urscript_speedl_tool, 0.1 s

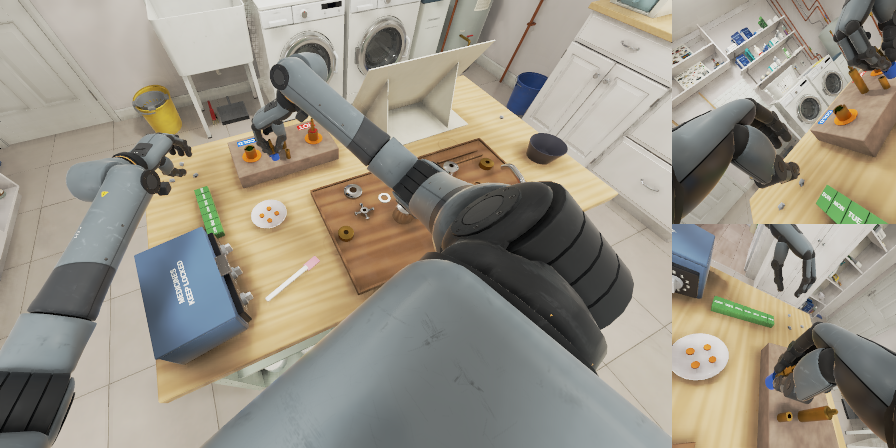R -169 496 571, -1 100 -1, -100 -1 3, 1, tips 17 38 123, 24 57 125, 6 54 123, -14 43 56. L -389 486 510, 4 88 46, -8 47 -88, 32, tips 17 -23 124, 26 -71 125, 6 -71 124, -15 -71 121. Base. Head -40 57. Camera 634, 0 83 55, 100 0 0

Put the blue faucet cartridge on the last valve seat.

speedl(in_tool([-0.125, 0.189, -0.027, 0.02, -0.01, 0.22]), a=5) # right
rq_move(255) # right
set_thumb([0.000, 0.000, 0.000]) # right
set_index([0.000, 0.000, 0.000]) # right
set_middle([0.000, 0.000, 0.000]) # right
set_ring([0.000, 0.000, 0.000]) # right
speedl(in_tool([0.000, 0.000, 0.000, 0.00, 0.00, 0.00]), a=5) # left
rq_move(171) # left
set_thumb([0.000, 0.000, 0.000]) # left
set_index([0.000, 0.000, 0.000]) # left
set_middle([0.000, 0.000, 0.000]) # left
set_ring([0.000, 0.000, 0.000]) # left
set_base([0.000, 0.000, 0.00])
set_head([0.00, 0.00])
